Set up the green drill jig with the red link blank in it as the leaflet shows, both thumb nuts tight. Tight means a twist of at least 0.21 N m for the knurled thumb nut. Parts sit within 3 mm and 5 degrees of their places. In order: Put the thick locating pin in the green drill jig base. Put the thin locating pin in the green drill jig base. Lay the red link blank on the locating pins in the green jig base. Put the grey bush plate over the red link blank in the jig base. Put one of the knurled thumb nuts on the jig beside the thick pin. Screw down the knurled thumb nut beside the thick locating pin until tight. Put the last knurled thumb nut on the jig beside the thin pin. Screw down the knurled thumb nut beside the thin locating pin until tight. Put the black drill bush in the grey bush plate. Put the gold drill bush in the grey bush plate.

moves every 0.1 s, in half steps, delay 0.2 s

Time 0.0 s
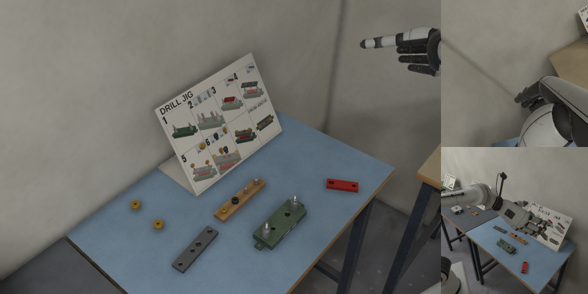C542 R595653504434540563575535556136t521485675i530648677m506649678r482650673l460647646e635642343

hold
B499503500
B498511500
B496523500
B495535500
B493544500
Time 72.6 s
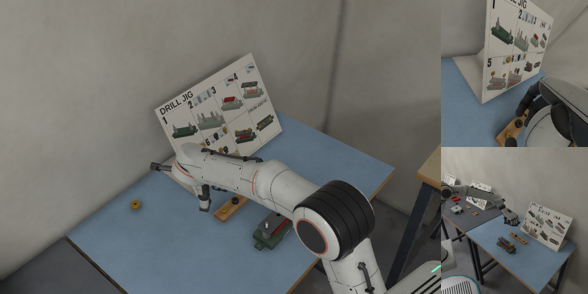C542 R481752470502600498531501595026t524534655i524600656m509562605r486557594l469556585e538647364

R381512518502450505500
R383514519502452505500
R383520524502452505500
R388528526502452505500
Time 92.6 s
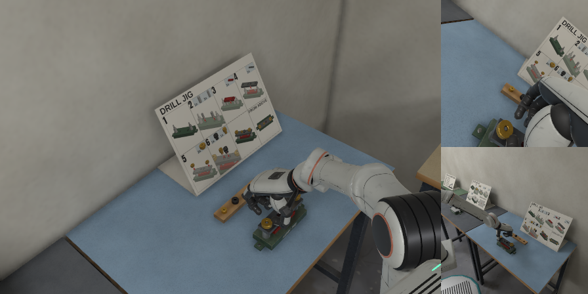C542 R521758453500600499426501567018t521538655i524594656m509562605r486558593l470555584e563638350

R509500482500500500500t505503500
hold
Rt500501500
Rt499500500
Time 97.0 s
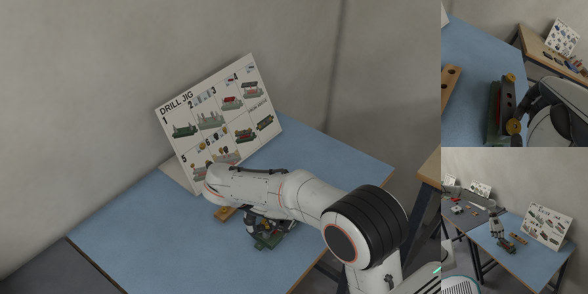C542 R522758447500600501592500540011t516543654i525589657m509564589r486561579l469559572e546642356

Rt502493502i500505499m500499504r500499502l500499502
Rt505493502i499506499m500499508r500495505l501496504
Rt505496501i498506500m500500510r500497509l500499506
Rt504500499i499502500m500500509r500499506l501499504
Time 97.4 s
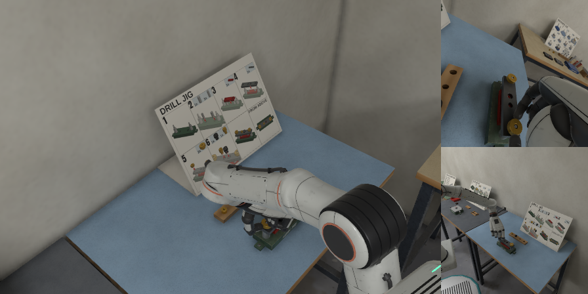C542 R521758447500600500592500540017t518539655i526593656m509563591r486560580l469559573e546642356

Rm500499508r500500504l500501505
R502500496i500499500m500499506r500500503l501498506
Rr500500503
Rr500500503l501499504
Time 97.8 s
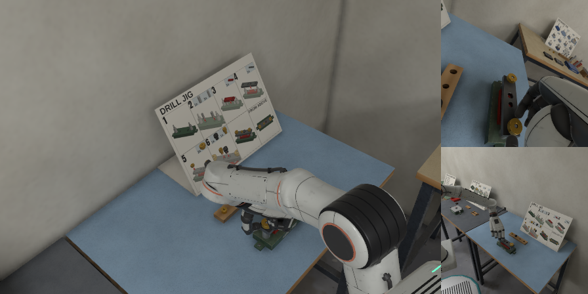C542 R521758447500600500592500540020t523537654i524596656m509562603r486557588l469557580e546642356

Rt501500500r500500503
Rr500500503
R497486505500494500500t501501500
R491464518499484497500t500503499i500497499m500500498r500500499l500500498
R479460534497472496500t500501500i500499500m500500501r500500501l501500500
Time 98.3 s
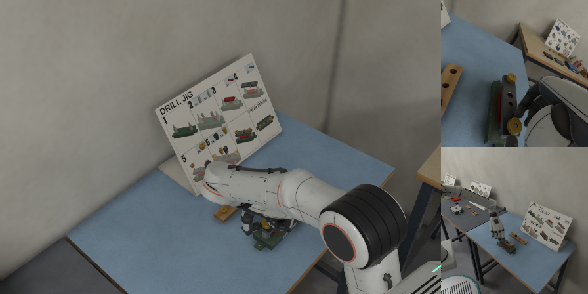C542 R521758447500600500592500540020t524537654i524596656m509562605r486557593l470555585e546642356

R470476547497462494500t500503499i500497499m500500499r500500499l501500498
R465494556496454491500t500499501i500500501m500500502r500500501l500500501
R462502559498450492500t500501500i500499500m499500500l500500499
R464506558498450495500t500499501i500501501m500500501l500500501
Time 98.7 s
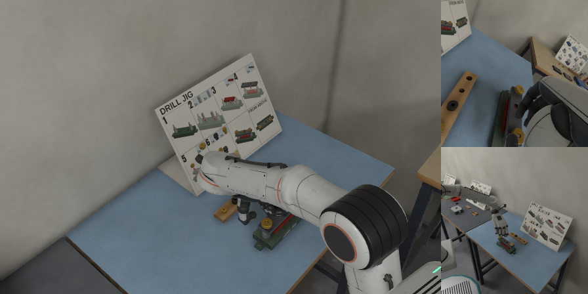C542 R517751454503600498582498557017t524539654i524594656m509562605r486557593l470555584e546642357

R464508558498450495500
R464516558498452495500
R464524558498452495500
R468538551500456496500
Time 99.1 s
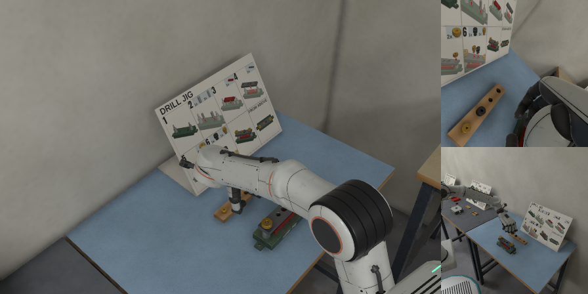C542 R509753467511599497554497584017t524539655i524595656m509562605r486557594l470555584e543645362

R475556539501466498500
R486552522503480499500
R495526509502492501500
R502504501
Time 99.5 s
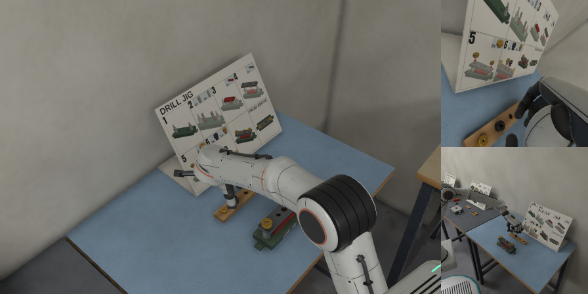C542 R502761478517599498525498597018t524539655i524595657m509562605r486557594l470555585e539650369

hold
hold
hold
hold
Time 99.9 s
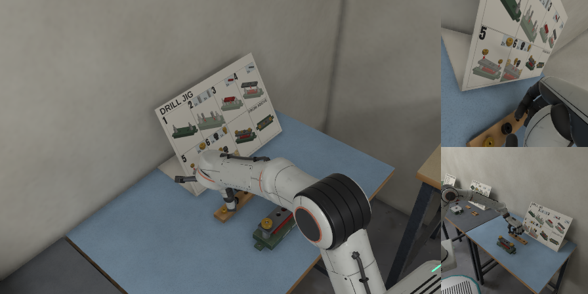C542 R501765480516599499522498598018t524539655i524595657m509562605r486557594l470555585e538651371

R500498500
hold
hold
R503498499
hold
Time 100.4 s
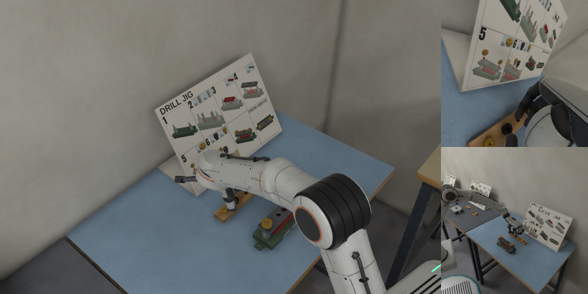C542 R501765480516599499522497598018t524539655i524595657m509562605r486557594l470555585e538651371

R503500499t500503500i500497500
R501514498t500505500i500495500
R503528499i500495500
R503528499502500501500i500495500
R503518499i500495500
R501510498t500501500i501495500
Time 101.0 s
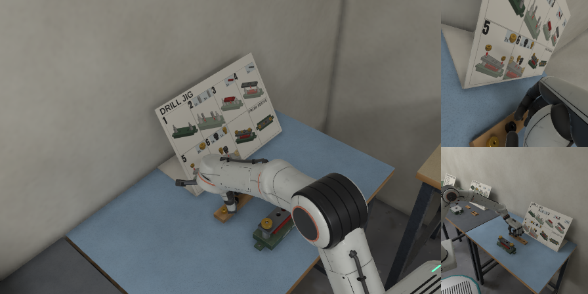C542 R501769480516599499522497598011t524544655i524591657m509562605r486557594l470555585e538652372

Rt500502500i501494500
Rt500503500
Rt500504500i500500499
Rt500501499i500497498
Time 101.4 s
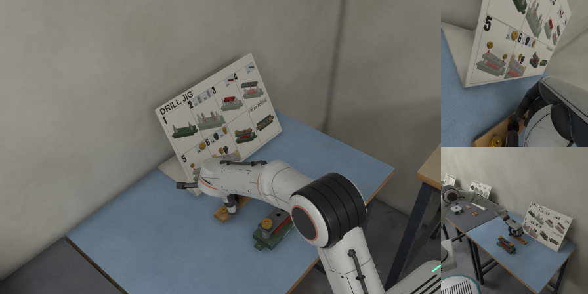C542 R501771480516599500522496598007t524545655i525586657m509562605r486557594l470555585e537653373

Rt501504497i501494497m500500497r500501497l500500497
R502496496t502507497i502489496m500499495r500500496l501500496
R502474496500498500500t501508497r500500496l501501496
R505446496503494499500i501492497m500500495r500500496l501501496
